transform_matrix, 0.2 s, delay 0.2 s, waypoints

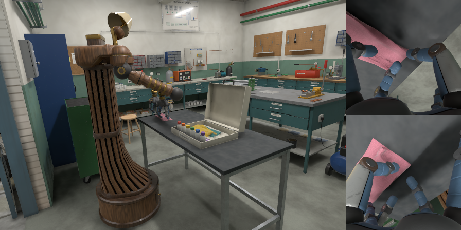R 409 201 48, 0 0 -100, -98 -20 0, 29, tips 0 -25 176, 140 0 163, 0 23 175, -140 0 163. L 350 399 50, 0 0 -100, -99 -14 0, 22, tips 0 22 175, 142 0 161, 0 -20 174, -143 0 160. Base. Camera 203 -1811 590, 14 96 -26, 99 -16 -5
right matrix: 0.203 -0.979 -0.003 0.409 -0.979 -0.203 -0.004 0.201 0.004 0.004 -1.000 0.048; gripper: 0.029; thumb: 0.000 -0.025 0.176; index: 0.140 0.000 0.163; middle: 0.000 0.023 0.175; ring: -0.140 0.000 0.163
left matrix: 0.139 -0.990 0.002 0.350 -0.990 -0.139 0.001 0.399 0.000 -0.002 -1.000 0.050; gripper: 0.022; thumb: 0.000 0.022 0.175; index: 0.142 0.000 0.161; middle: 0.000 -0.020 0.174; ring: -0.143 0.000 0.160
base: 0.000 0.000 0.000

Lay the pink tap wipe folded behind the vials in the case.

right matrix: 0.222 -0.975 0.004 0.411 -0.975 -0.222 -0.002 0.202 0.003 -0.003 -1.000 0.026; gripper: 0.039; thumb: 0.000 -0.030 0.179; index: 0.146 0.000 0.158; middle: 0.000 0.030 0.179; ring: -0.146 0.000 0.158
left matrix: 0.154 -0.988 0.009 0.352 -0.988 -0.154 -0.002 0.399 0.003 -0.008 -1.000 0.028; gripper: 0.038; thumb: 0.000 0.030 0.179; index: 0.146 0.000 0.158; middle: 0.000 -0.029 0.179; ring: -0.146 0.000 0.157
